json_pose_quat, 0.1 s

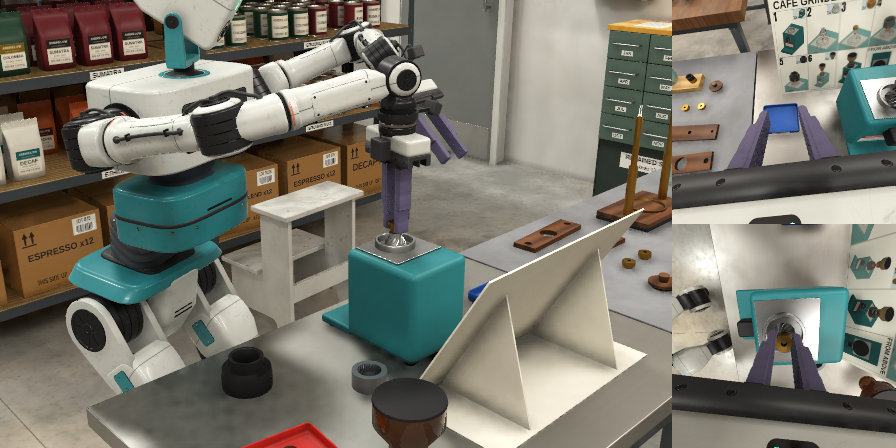R 558 -39 222, 0 0 -100, 87 -49 0, 22. L 560 210 286, 72 -19 -67, -26 -97 0, 44. Base. Camera 1128 -1237 729, -47 81 -36, 87 50 -1
{"right": {"position": [0.558, -0.039, 0.222], "rotation": [0.001, -0.863, -0.505, 0.000], "gripper": 0.022}, "left": {"position": [0.560, 0.210, 0.286], "rotation": [0.054, 0.905, -0.119, 0.404], "gripper": 0.044}, "base": [0.000, 0.000, 0.000]}

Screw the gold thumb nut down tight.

{"right": {"position": [0.557, -0.039, 0.222], "rotation": [0.001, -0.958, -0.286, 0.000], "gripper": 0.013}, "left": {"position": [0.560, 0.210, 0.287]}}
